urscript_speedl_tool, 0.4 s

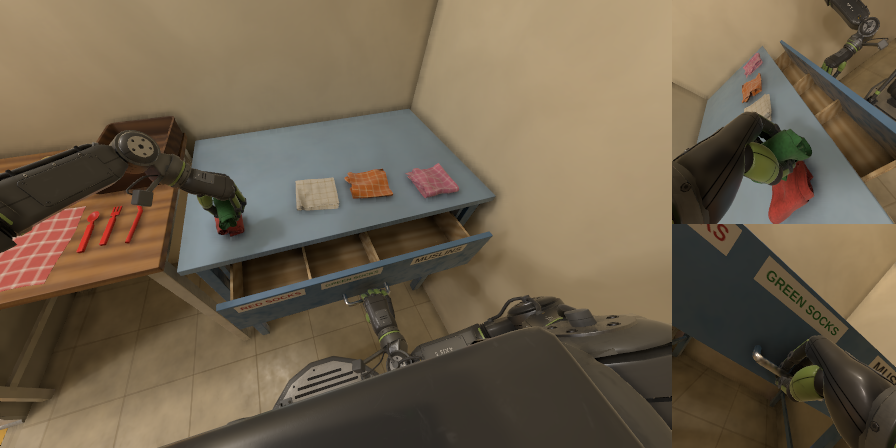R 89 723 257, -17 79 59, -20 -62 76, 0, tips 14 44 123, 20 52 124, 2 47 124, -12 53 122, -28 61 109. L -272 456 380, -1 100 -1, -97 -1 -26, 12, tips 15 -34 124, 22 -61 126, 4 -61 125, -13 -57 122, -27 -57 109. Base. Head -15 52. Camera 1369, 0 79 61, 100 0 0

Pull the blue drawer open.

speedl(in_tool([0.002, -0.059, -0.046, 0.00, 0.00, 0.00]), a=5) # right
rq_move(255) # right
set_thumb([0.000, 0.000, 0.000]) # right
set_index([0.000, 0.000, 0.000]) # right
set_middle([0.000, 0.000, 0.000]) # right
set_ring([0.000, 0.000, 0.000]) # right
set_little([0.000, 0.000, 0.000]) # right
speedl(in_tool([0.000, -0.001, 0.000, 0.00, 0.00, 0.00]), a=5) # left
rq_move(255) # left
set_thumb([0.000, 0.000, 0.000]) # left
set_index([0.000, 0.000, 0.000]) # left
set_middle([0.000, 0.000, 0.000]) # left
set_ring([0.000, 0.000, 0.000]) # left
set_little([0.000, 0.000, 0.000]) # left
set_base([0.000, 0.000, 0.000])
set_head([0.00, 0.00])
